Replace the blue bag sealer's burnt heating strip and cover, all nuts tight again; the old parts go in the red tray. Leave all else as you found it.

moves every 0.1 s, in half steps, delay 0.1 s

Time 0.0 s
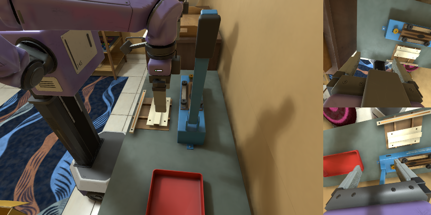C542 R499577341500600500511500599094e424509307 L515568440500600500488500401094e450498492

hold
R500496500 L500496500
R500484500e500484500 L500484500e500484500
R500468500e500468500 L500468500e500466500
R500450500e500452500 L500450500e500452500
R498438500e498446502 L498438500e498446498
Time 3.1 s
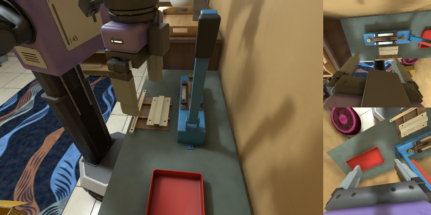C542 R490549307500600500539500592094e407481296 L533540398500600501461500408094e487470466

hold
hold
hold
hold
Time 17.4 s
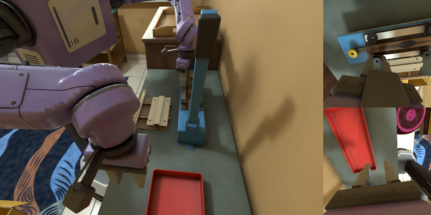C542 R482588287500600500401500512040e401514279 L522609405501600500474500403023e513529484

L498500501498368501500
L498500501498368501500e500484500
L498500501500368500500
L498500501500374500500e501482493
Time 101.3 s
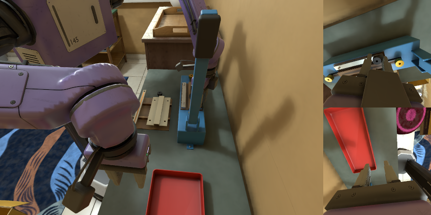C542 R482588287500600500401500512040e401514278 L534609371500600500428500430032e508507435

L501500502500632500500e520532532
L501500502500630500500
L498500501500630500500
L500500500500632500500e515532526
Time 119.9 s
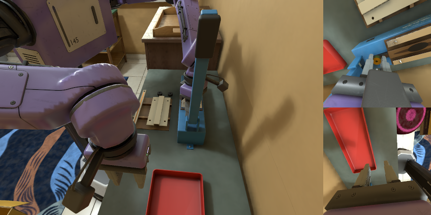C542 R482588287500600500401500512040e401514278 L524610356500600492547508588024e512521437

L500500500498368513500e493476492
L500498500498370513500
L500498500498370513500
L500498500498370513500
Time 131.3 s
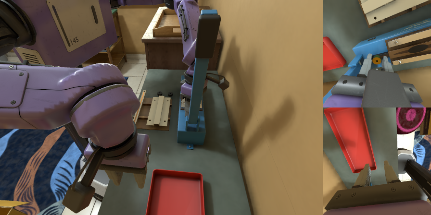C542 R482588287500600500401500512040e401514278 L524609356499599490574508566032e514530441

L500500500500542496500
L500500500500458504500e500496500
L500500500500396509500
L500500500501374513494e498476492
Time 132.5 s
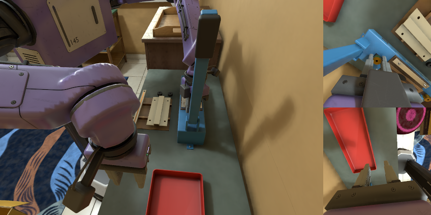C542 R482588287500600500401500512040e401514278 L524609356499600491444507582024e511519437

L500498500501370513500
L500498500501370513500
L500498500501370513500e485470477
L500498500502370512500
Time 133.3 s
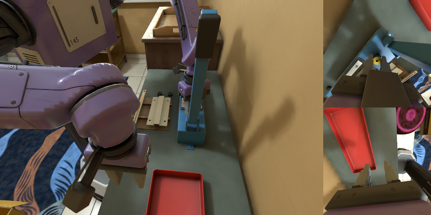C542 R482588287500600500401500512040e401514278 L524609356500600491418495442024e505508429

L500498500500368516500e476476474
L500498500499370514500
L500498500499370514500
L500498500498370513500e472478475
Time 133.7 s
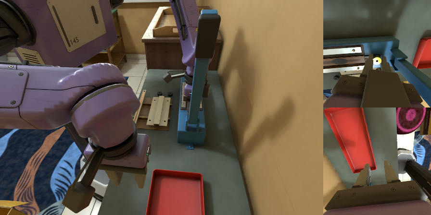C542 R482588287500600500401500512040e401514278 L524609357499600491485491402024e500504423

L500498500500370512500
L500498500500378512500
L500498500499414507500
L500498500499456503500
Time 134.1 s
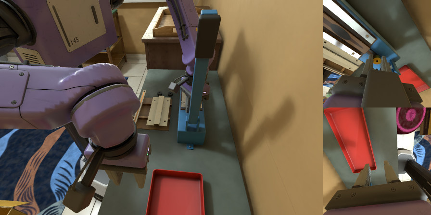C542 R482588287500600500401500512040e401514278 L524609357498600491558493419024e495501419

hold
hold
hold
L500498500500544496510
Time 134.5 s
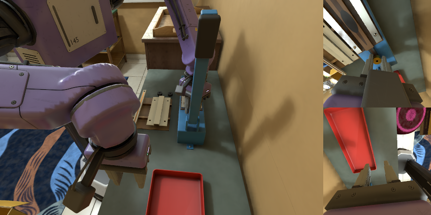C542 R482588287500600500401500512040e401514278 L524609357499600491567494426024e494500418

L500498500498588492508e528512525
L500498500498622488500
L501502502498630488500
L500502500498630488500e533522534
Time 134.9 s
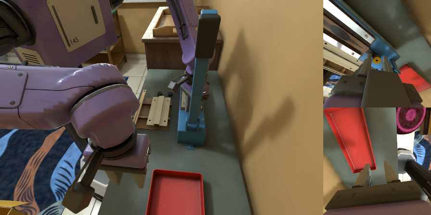C542 R482588287500600500401500512040e401514278 L524609356499600490522491403032e499503423

L500500500499630487500
L500500500499630487500
L500500500499630487500e528530530
L500500500498630488500
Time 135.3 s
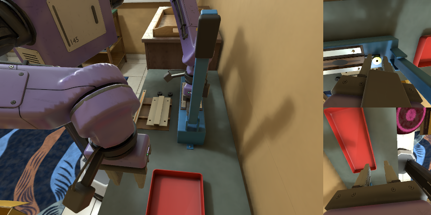C542 R482588287500600500401500512040e401514278 L524609356499600490445492417032e504507428

L501500502498630488500
L501500502499630487500
L498500501499628487500e521534525
L500500500499628487500
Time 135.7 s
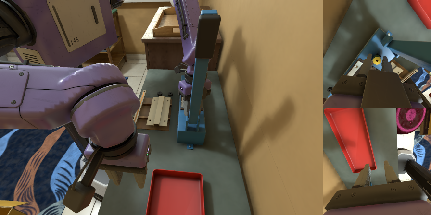C542 R482588287500600500401500512040e401514278 L524609357499600490402497482032e508512433

L500500500499630487500
L500500500499630487500
L500500500499630487500e515536522
L500500500499630487500
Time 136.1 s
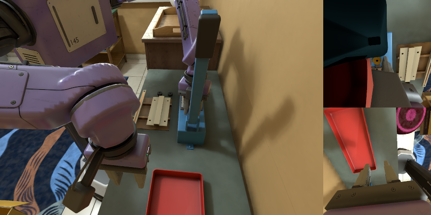C542 R482588287500600500401500512040e401514278 L524609356499600490418505557032e511518436

L500500500498630488500
L500500500498630488500
L500500500499630487500e508534514
L498500501499630487500
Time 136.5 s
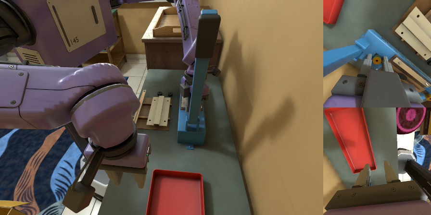C542 R482588287500600500401500512040e401514278 L524609356499599490484510598032e513524439

L500500500499630487500
L500500500499630487500e506532510
L500500500499630487500
L499502503499630487500
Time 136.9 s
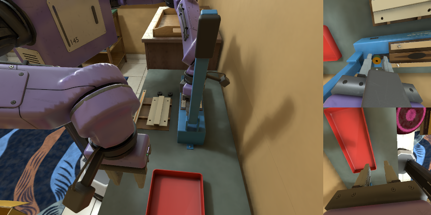C542 R482588287500600500401500512040e401514278 L524609356499600490560508580032e514529441

L501500502499616489487
L500500500498542497500e501510506
L500500500500458504500
L500500500501396511500e500484496
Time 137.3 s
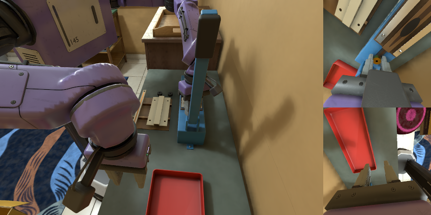C542 R482588287500600500401500512040e401514278 L524609357499600490591505540024e514531442

L500500500501374513500
L500498500501370513500
L500498500499370514500e497472490
L500498500499370514500
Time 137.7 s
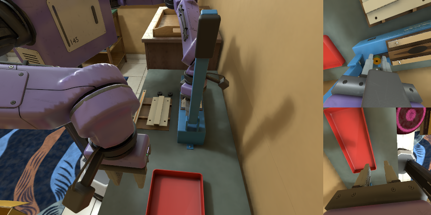C542 R482588287500600500401500512040e401514278 L524609356499600491540508591024e513526440

L500498500498368513500e496474493
L500498500500370512500
L500498500501370513500
L500498500501370513500e491470484
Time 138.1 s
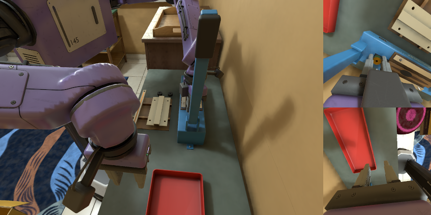C542 R482588287500600500401500512040e401514278 L524609356499600490462509592024e512521438

L500498500501370513500
L500498500501370511500
L500498500502370512500e486468483
L500498500502370512500
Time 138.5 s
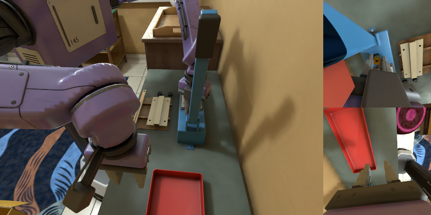C542 R482588287500600500401500512040e401514278 L524609356499600490407503537024e510515434

L500498500501368513500
L500498500501368513500e481468479
L500498500501370513500
L500498500501370513500
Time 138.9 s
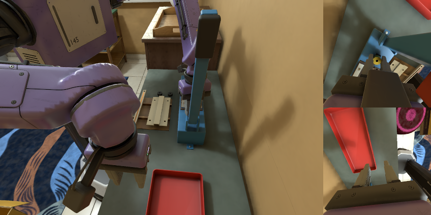C542 R482588287500600500401500512040e401514278 L524609356500600490409496459024e506510430

L500498500499370514500
L500498500499370514500e476474477
L500498500499370514500
L500498500501370513500
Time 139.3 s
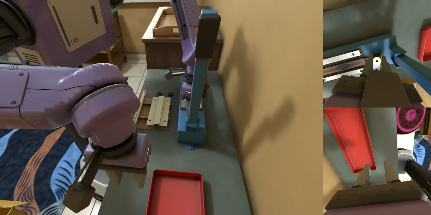C542 R482588287500600500401500512040e401514278 L524609357499600490466490406024e501505425

L500498500502370512500e470478471
L499498498502370512500
L499498498501378511500
L499496498499414507500
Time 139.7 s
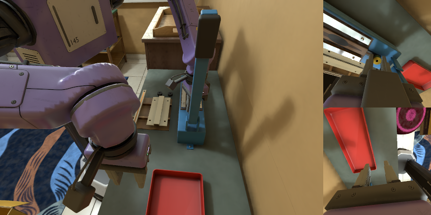C542 R482588287500600500401500512040e401514278 L524609357499600491544492410024e496501420

L499494498
L499490498
L500488500
hold
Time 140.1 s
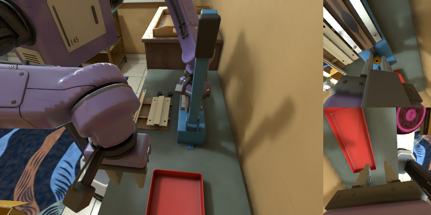C542 R482588287500600500401500512040e401514278 L524608356499600490567493426024e494499419

L500496500500500500500
hold
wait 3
L499482510
L502468524503500501500
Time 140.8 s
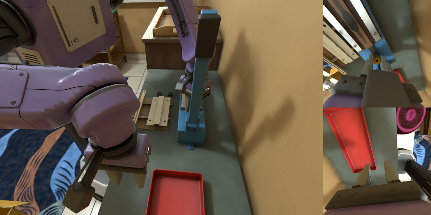C542 R482588287500600500401500512040e401514278 L524607356499600490567493426024e494499419

L506466559509500500500e501460534
L505476591513504499500
L490488595515526498500
L466492579512554498500
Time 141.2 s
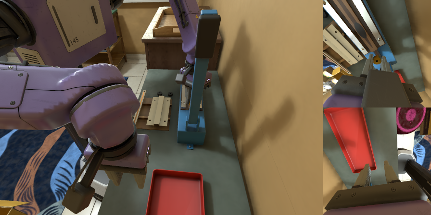C542 R482588287500600500401500512040e401514278 L525602367500600495566496425024e494491426

L436498545508586498500
L419500518505608497500e498480524
L414508494502620499500e509498516
L424516479502622499500e516516505
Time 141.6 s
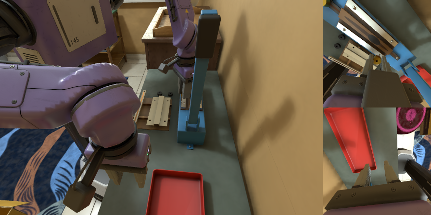C542 R482588287500600500401500512040e401514278 L514602375501600500519499402024e493487430

L440528463501622502500
L457538448501622502500
L470548434500622500500
L477554426500624500500e529588465
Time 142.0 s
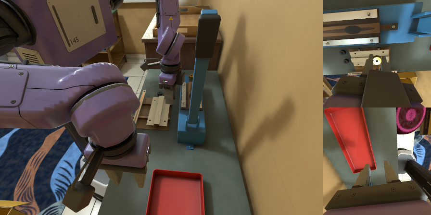C542 R482588287500600500401500512040e401514278 L504607368500600500447500415024e498495427

L480558424498624501500e525598463
L483558425498622501500e518602462
L485556433497612499500e507592464
L486554443499598498500e500586468
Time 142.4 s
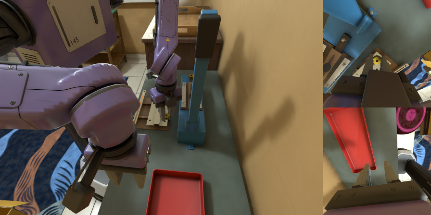C542 R482588287500600500401500512040e401514278 L501617355499600500403499474023e501513421

L490558462499564498500
L494560478499532498500
L498552492
L499538498
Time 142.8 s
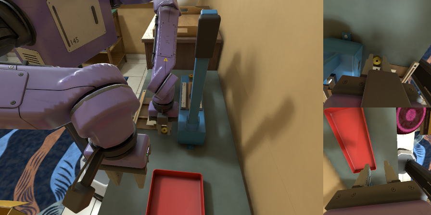C542 R482588287500600500401500512040e401514278 L499627348500600500401500511023e500524416

L500520500
hold
hold
hold
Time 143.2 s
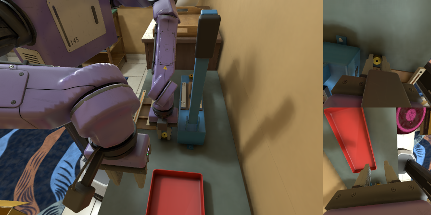C542 R482588287500600500401500512040e401514278 L499631348500600500401500511024e500526416

hold
hold
L500502500
hold
hold
L500504500500500500511
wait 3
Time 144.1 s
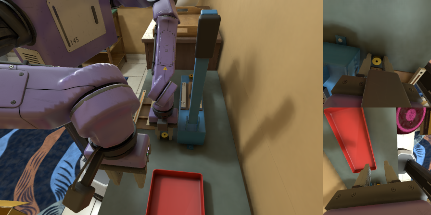C542 R482588287500600500401500512040e401514278 L499631348500600500401500511035e500526416

L501494502
L499470503
L501442506500506500500
L507420528500530500500e525444544
L513412555500560500500e539440572
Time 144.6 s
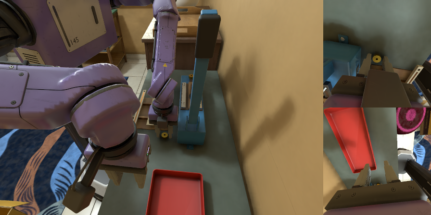C542 R482588287500600500401500512040e401514278 L499625349500600500401500513035e501520418

L518416581500588500500e548446597
L522422596501606502500e547456611
L526430603503614501500e543468621
L529436605503616501500e537480626
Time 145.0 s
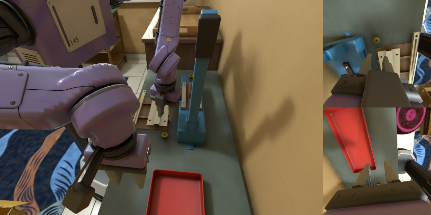C542 R482588287500600500401500512040e401514278 L502610362500600499421501561035e510511437

L538450607502618499500e530494630
L547466611502620499500e524510631
L555482614502618499500e516522634
L559492613503616501500e507534631
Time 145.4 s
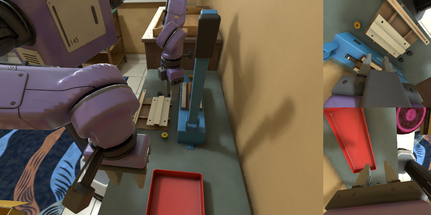C542 R482588287500600500401500512040e401514278 L509602381501600499481501598035e514511460

L564500613503616501500
L565502611503616501500
L565502611500614500500
L561502608500612500500
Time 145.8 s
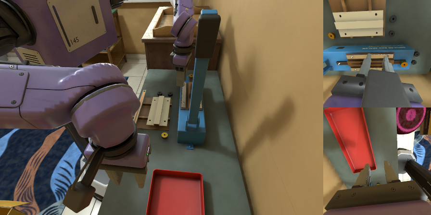C542 R482588287500600500401500512040e401514278 L521601400500600500549500587035e513518481

L553506594500602500500e473536586
L542512575502586499500
L528524551502556499500
L517534530
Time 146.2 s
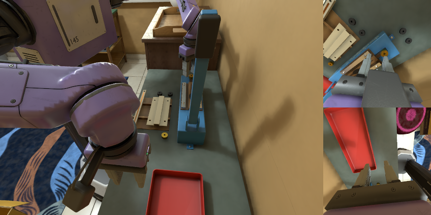C542 R482588287500600500401500512040e401513278 L530603416500600499589500545035e509523494

L507540512
L502538503
L500526500
hold
